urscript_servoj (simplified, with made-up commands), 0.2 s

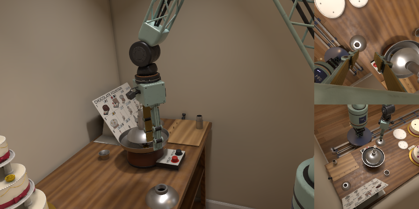R joints 4 25 123 -2 32 133, 633 -52 227, 0 -2 -100, 71 -71 2, 65. Torso joints 103. Camera 286 708 665, 37 -87 -33, -93 -36 -7
servoj([0.0741, 0.4383, 2.1445, -0.0376, 0.5558, 2.3152])
rq_move(161)
set_torso([0.103])

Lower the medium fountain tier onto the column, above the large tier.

servoj([0.0380, 0.4799, 2.2145, -0.0198, 0.4449, 2.3367])
